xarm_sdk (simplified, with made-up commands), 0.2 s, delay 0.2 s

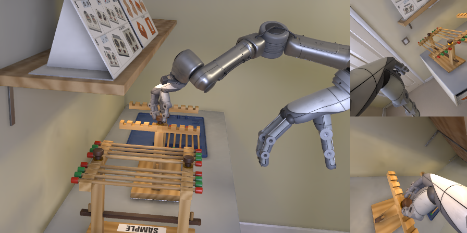R 830 -200 308, 0 -1 -100, 66 -75 0, 25, tips 15 30 134, 25 70 135, 6 71 135, -11 65 132. L 520 432 460, 0 0 -100, -100 0 0, 104, tips 9 10 133, 25 -112 135, 6 -113 135, -11 -113 131. Base. Camera 716 1145 755, 4 -95 -31, -100 -7 6
right.set_servo_cartesian([830.4, -200.1, 308.4, 180.0, 0.4, 41.6])
right.set_gripper_position(204)
right.move_thumb(15.1, 29.5, 134.3)
right.move_index(25.4, 70.0, 135.4)
right.move_middle(6.5, 71.2, 135.2)
right.move_ring(-11.2, 65.0, 131.8)
left.set_servo_cartesian([519.6, 431.9, 460.3, 179.9, -0.2, -90.0])
left.set_gripper_position(850)
left.move_thumb(8.8, 9.9, 133.1)
left.move_index(24.9, -112.5, 134.8)
left.move_middle(6.5, -112.6, 135.3)
left.move_ring(-11.4, -113.3, 131.3)
base.move(0.0, 0.0, 0.0)

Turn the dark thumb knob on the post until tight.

right.set_servo_cartesian([829.2, -201.2, 307.7, 180.1, -0.1, 88.5])
right.set_gripper_position(257)
right.move_thumb(14.0, 26.3, 134.3)
right.move_index(25.4, 73.2, 135.4)
right.move_middle(6.5, 74.3, 135.2)
right.move_ring(-11.2, 69.5, 131.8)
left.set_servo_cartesian([519.0, 430.5, 460.8, 179.9, -0.1, -90.0])
